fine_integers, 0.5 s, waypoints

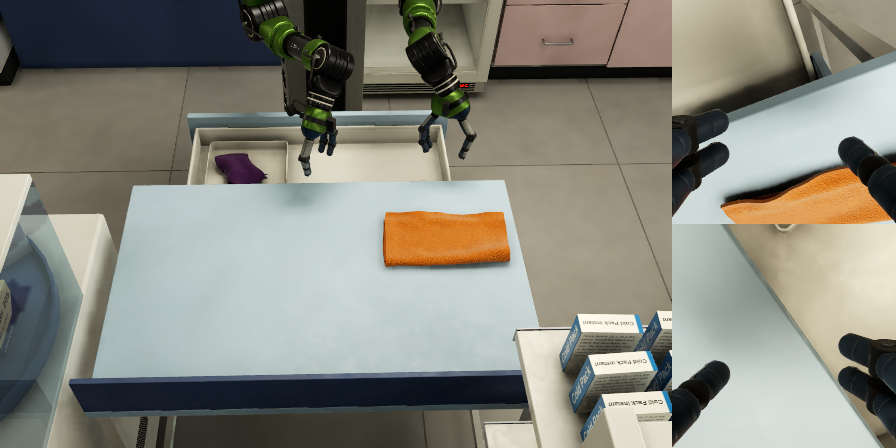R 525 -149 212, 5 -3 -100, -75 66 -6, 69, tips 0 -44 146, 12 42 147, -12 42 147. L 558 156 212, 26 -9 -96, 61 78 9, 69, tips 0 44 146, 12 -43 147, -12 -43 147. Base. Camera 1758 -389 1433, -64 15 -76, 22 97 0
52471,-14906,21176,-12822,28257,-700,6872,0,-4354,14577,1151,4234,14694,-1152,4222,14677,55767,15640,21206,9511,27017,-29,6911,0,4367,14562,1152,-4255,14668,-1151,-4253,14692,0,0,0

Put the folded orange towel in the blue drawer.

66944,-1642,19364,-17997,24889,-1284,7004,0,-4442,14587,1151,4298,14693,-1151,4340,14675,71793,19830,19429,18489,23656,764,6944,0,4369,14558,1151,-4290,14669,-1152,-4290,14694,-5,0,0
